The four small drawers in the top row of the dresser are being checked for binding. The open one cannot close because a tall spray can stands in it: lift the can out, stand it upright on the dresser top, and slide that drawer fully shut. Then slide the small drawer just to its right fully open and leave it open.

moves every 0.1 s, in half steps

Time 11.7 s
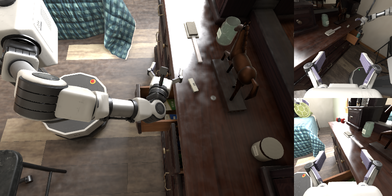C563 R521644356529519594596497471096e440590296 L471613509552539423422484439096e369567538

R497498499 L497498499
R497496499 L497496499
R497486499e505490504 L497488499e506488499
R498474501e506476506 L497476502e506476499
R498462501e506464506 L497462502e506464499
R496454500e505458504 L496454500e505458497
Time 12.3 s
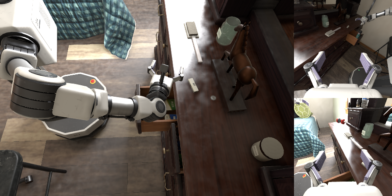C563 R521641356529519594596497471096e440586296 L471610509551539423422484439096e369563538

R497444499e502452503 L497444499e506450494
R497442499e502450503 L497442499e506450494
R497448499e503452505 L497448499e507452496
R498452501e505454504 L498454501e506454499
R498452501e506454506 L498454501e506454499
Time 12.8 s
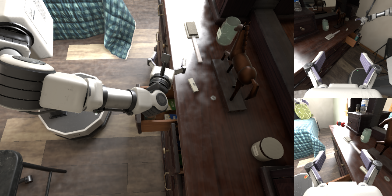C563 R521628356529519594596497471096e439575296 L471596509551539423422484439096e368551537

R498452501e505454504 L498452501e506454499
R496454500e505456504 L496454500e506454499
R496452500e505454504 L496454500e506454499
R497452499e505454504 L497452499e506454499
R498452501e506454506 L498454501e508454498
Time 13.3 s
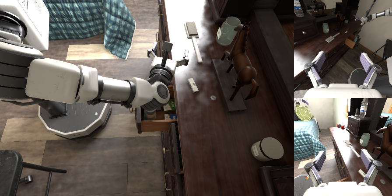C563 R521617356529519594596497471096e439563296 L471585509552539423422484439096e368540537

R497454499e506456506 L498454501e506456499
R497454499e505456504 L498454501e506456499
R497454499e505456504 L496454500e506456499
R497452499e506456506 L496454500e506454499
R497452502e506454506 L496454500e506454499
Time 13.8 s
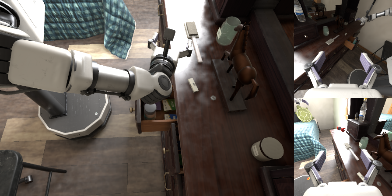C563 R521606356529519594596497471096e439552296 L471574509551539423422484439096e368529537

R497454502e506454506 L497454499e508454498
R498454501e506456506 L497454499e508454498
R497456499e507458505 L497458499e509456500
R497466499e510460506 L498466501e509460504
R496478500e510474506 L497478502e509472504
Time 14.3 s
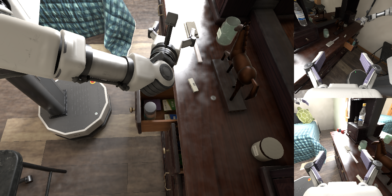C563 R521596356529519594596497471096e440542296 L471564509552539423422484439096e368519537

hold
hold
L497498499
R497496499
hold
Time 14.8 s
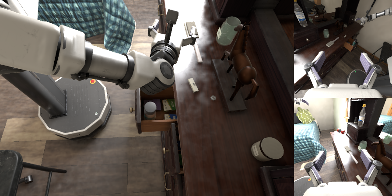C563 R521595356529519594596497471096e440540296 L471563509551539423422483439096e369517538

hold
R498502501497500499500
R499516503492502498500
R499538507484504495500
R500566512471504493500
R498594513457504489500
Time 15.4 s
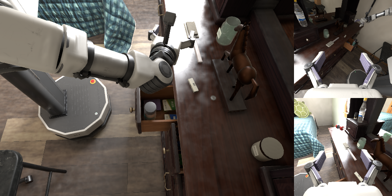C563 R522602357532527591595492469096e441540297 L471563509552539423422484439096e369517538

R493616508444502485500
R486634499433498482500
R475646488422492479500
R466648475417486478500
R457642464410478477500
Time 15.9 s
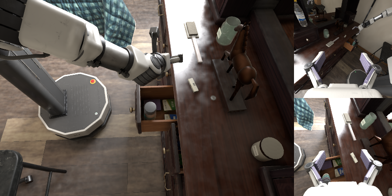C563 R519631357536562569592466483096e447540304 L471563509552539423422484439096e369517538

R450632450405470477500
R446614440403462478500
R445594437404458480500
R449572437409454484500
R451554440413452487500
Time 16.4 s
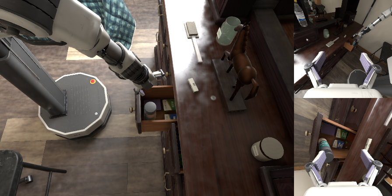C563 R506661342540591514578459548096e454542313 L471563509552539423422484439096e369517538

R457532446421454489500
R463516454429458491500
R472504463440462494500
R477500471451470495500
R485496481464478497500
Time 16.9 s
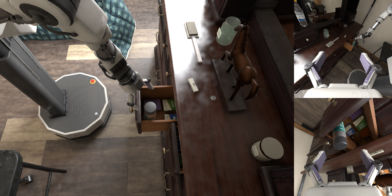C563 R498666332548585479552492585096e460545321 L471563509552539423422483439096e369517538

R490496490478486498500
R494496494490494499500
hold
hold
hold
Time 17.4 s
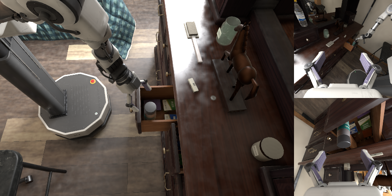C563 R497665330550583474546500589096e461545323 L471563509552539423422483439096e369517538

hold
hold
hold
R497496499
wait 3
R503514496500500500481
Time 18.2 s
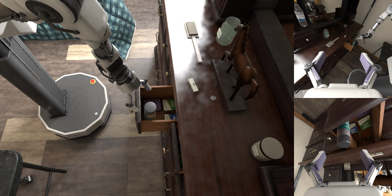C563 R497665331550583474546500589096e461545323 L471563509552539423422483439096e369517538

R507530496
R517554493
R523568492
R527568487
R526558485
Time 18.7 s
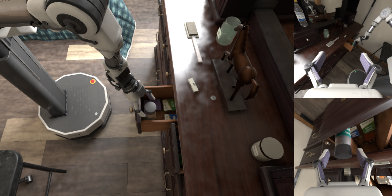C563 R503679329550583474547500588077e467556328 L471563509552539423422483439096e369517538

R522544486
R517534489
R510518492
R503506498
hold
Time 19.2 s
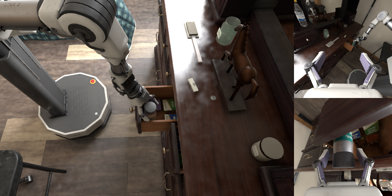C563 R506685327550583474546500589077e470563329 L471563509552539423422483439096e368517538

R497498499500500500460
R497498499500500500460
R499498498500500500460
R499500498500500500460
R499496498499500498490
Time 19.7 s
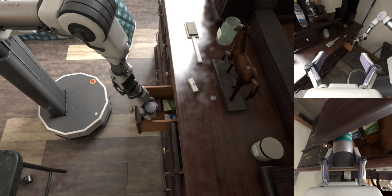C563 R506685327550583474546500589054e470563329 L471563509552538423422483439096e368517538

R497484499499500498490
R498464501500500500490
R498430501
R497400499500500500500
R497380499
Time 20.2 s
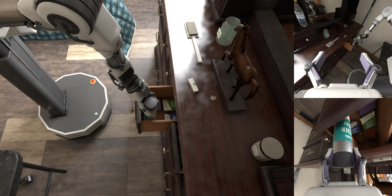C563 R506671327550583474546500589054e465553325 L471563509551539423422483439096e368517538

R497376499
R500372500
R499374498
R500374500
R502376499
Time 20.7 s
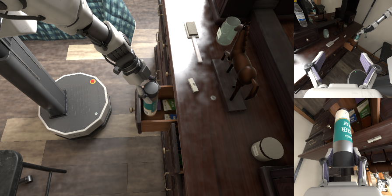C563 R506641327550583474546500589054e447532314 L471563509551539423422483439096e369517538

R520382498
R540398498
R574428498
R601458497
R616484495
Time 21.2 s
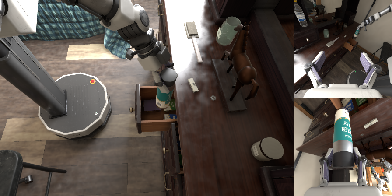C563 R521623326549583474547501588054e441522319 L471563509552539423422484439096e369517538

R622494494
R622498494
R614502496
R591516495
R563532497
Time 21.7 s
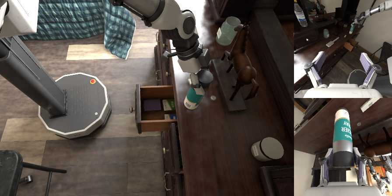C563 R548625325549583474547501589054e456532332 L471563509552539423422484439096e368517538

R530540497
R511538499
R496524497
hold
hold
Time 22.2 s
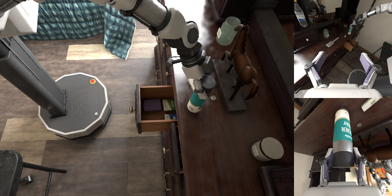C563 R551632325550583474546500589054e461539334 L471563509552539423422484439096e368517538

hold
R497498499
R497502499
R497506499
R496508500
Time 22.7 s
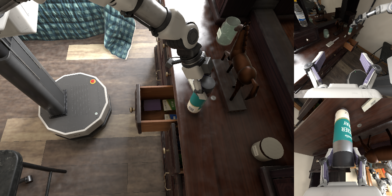C563 R551632325550583474546500589054e461539334 L471563509552539423422483439096e368517538

R496506500
R496504500
hold
R497502499500500500523
hold
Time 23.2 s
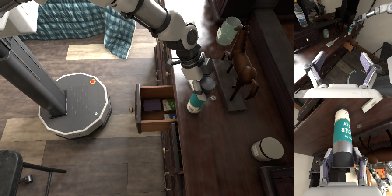C563 R551633325550582473546500589057e461540334 L471563509552538423422484439096e368517538

hold
hold
R488498502
R474498510
R451500523
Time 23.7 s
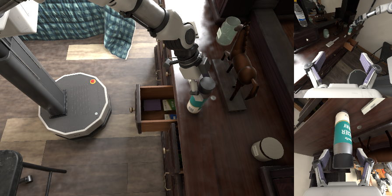C563 R548634326550582473546500589077e461539334 L471563509551539423422483439096e368517538

R425504537497498499500
R409516541495494498460
R402532538488488500460
R400550526484484500460
R400560514481482499460
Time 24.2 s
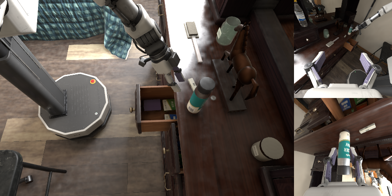C563 R527640335554579471539508592030e456532336 L471563509551538423422483439096e368517538

R396568507483482498461
R395570504483482498500
R395568504481480499500
R396568503481480499500
R397566504480480497500
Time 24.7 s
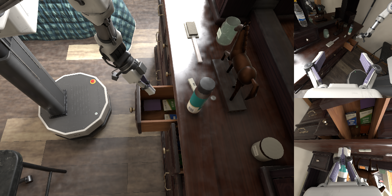C563 R502657336560573468524521595000e461539337 L471563509551539423422483439096e368517538

R396568503480480497500
R397570504480480497500
R399572503481482499500
R407578501480482497500
R416588501480480497500
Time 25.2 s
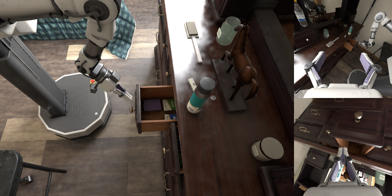C563 R479675337567566467509537593000e473564346 L471563509552539423422483439096e369517538

R438600500480478497500
R466610501480480497500
R497598499483484498500
R523574501487488498500
R541540500493492499500
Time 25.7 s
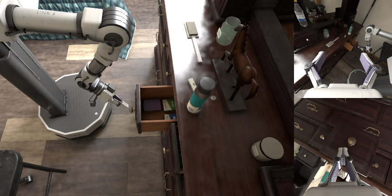C563 R476697338573560468498549587000e475597356 L471563509552539423422483439096e369517538

R551516501
R556502501
R556498501
R560498501
R578498500
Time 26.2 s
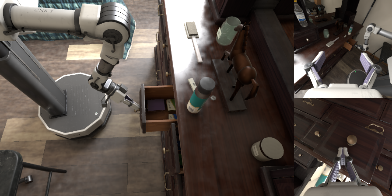C563 R490699338573560468497550586000e476593356 L471563509552538423422484439096e368517538

R590498501
R598498503
R600498504
R602496503
R599496502
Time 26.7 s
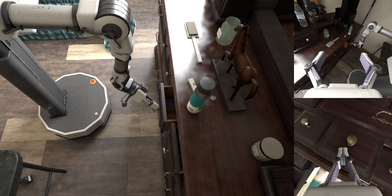C563 R512699339573560468497550586000e476587355 L471563509552538423422483439096e369517538

R599498502
R586498503
R565498503
R538498502
R516498500
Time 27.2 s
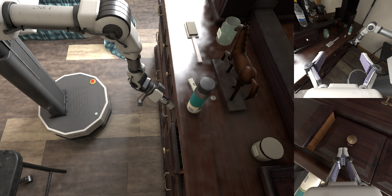C563 R531699340573560468497550587000e476588356 L471563509552539423422483439096e368517538

hold
hold
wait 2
R502498499
R506498499
R508498498
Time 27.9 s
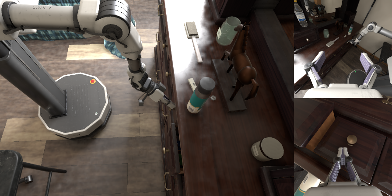C563 R532698340573560468497550587000e476589356 L471563509552538423422483439096e368517538

R511500499
R509500500
R509498500
R499498498
hold
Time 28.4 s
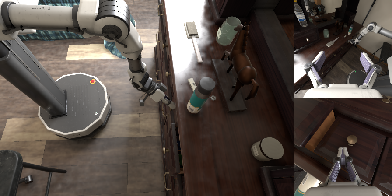C563 R533698340573560468497550587000e476589356 L471563509552538423422484439096e369517538

hold
hold
hold
hold
R481498495
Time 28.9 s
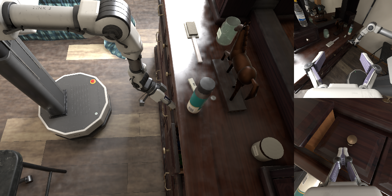C563 R532698340573560468497550587000e476589356 L471563509552539423422483439096e368517538

R458498487500502500500
R428500469499502503500
R410502449499502503540
R421504420500502504540
R446506395500504504540
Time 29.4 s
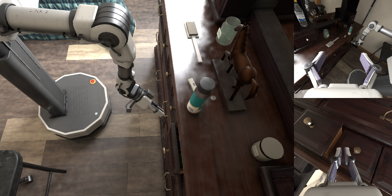C563 R517699331572562467497550586009e476587347 L471563509551538423422483439096e368517538

R475506377500504504540
R489508373499502503523
R497508374499502503500
R495506379499502503500
R496502406
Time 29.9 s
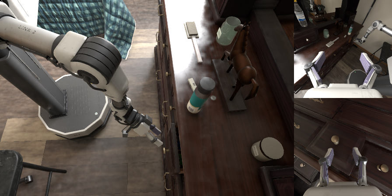C563 R514701298569564466497550587056e469588319 L471563509552538423422483439096e368517538

R495500434501502502500
R498500467
hold
hold
R498498501
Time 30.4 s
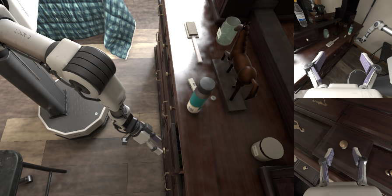C563 R514701292568565465497550587056e466588312 L471563509551539423422483439096e369517538

hold
R501502497
R508512493
R519524489
R530534484497498499500
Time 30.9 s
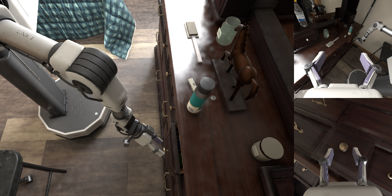C563 R517705290568564465497550587056e467591313 L471563509552539423422484439096e369517538

R531534483
R528528485
R517516490500500500460
R507506496500500500460
R500500500500500500460
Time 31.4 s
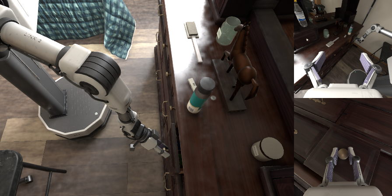C563 R522710288568564465496551586028e467599317 L471563509552539423422484439096e368517538

R499498498500502500470
hold
R499498498
R493498499
R483498498
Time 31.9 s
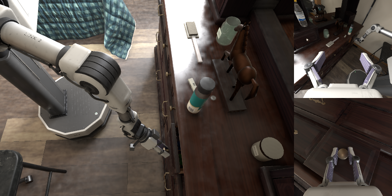C563 R521710288568564465496551586028e467599317 L471563509551539423422483439096e368517538

R471496498
R460496497
R447498495
R434498496
R422498495
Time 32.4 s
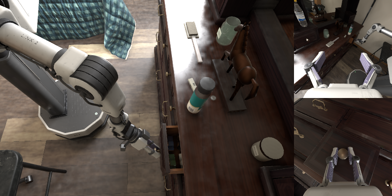C563 R510710288569564465496550586028e466597313 L471563509551539423422483439096e368517538

R416498494500500500500
R415498495
R414498493
R414498493
R414498493
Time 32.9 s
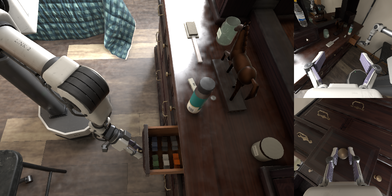C563 R490710287569564466496550586028e461597304 L471563509551539423422483439096e368517538

R415498495498504501500
R413498496
R411498497
R411498497
R413498496
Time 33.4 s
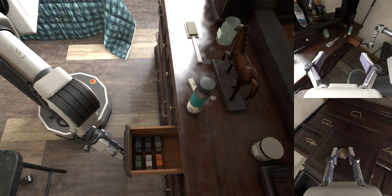C563 R469710286568564465497550586028e455600296 L471563508551539423422484439096e369517538

R415498495
R427498497501502502500
R443498497
R462498498
R472496499
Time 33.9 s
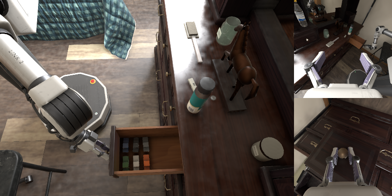C563 R456710286568565465497550587028e450604292 L471563509552539423422484439096e369517538

R479496500
R486498499
hold
hold
hold
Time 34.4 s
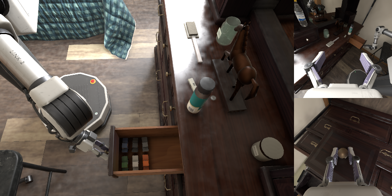C563 R455710286568564465497550587028e450605292 L471563509552539423422483439096e368517538

R490498499498502501528
hold
R479492503
R469486506
R447478511
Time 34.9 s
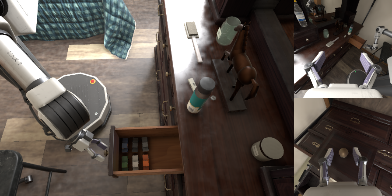C563 R450708286568564464498550586057e449605290 L471563508551539423422484439096e369517538

R431470516 L498500501
R433472515
R450478509
R472490504
hold
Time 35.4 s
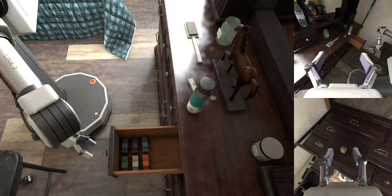C563 R439704289568564464498551586057e444606286 L471563508552539423422484439096e369517538

R498498501
L498498501
hold
hold
hold
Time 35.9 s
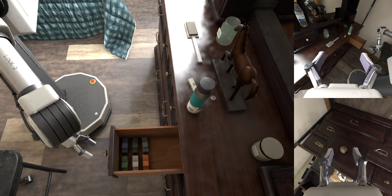C563 R439703289568564464498551586057e444606286 L471563509552539423422484439096e369517537

hold
hold
hold
hold
hold
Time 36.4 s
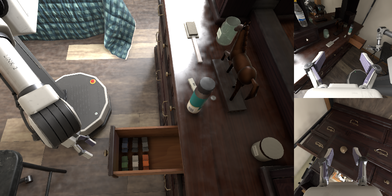C563 R439703289568564464498551586057e444606286 L471563509552539423422483439096e369517537

done
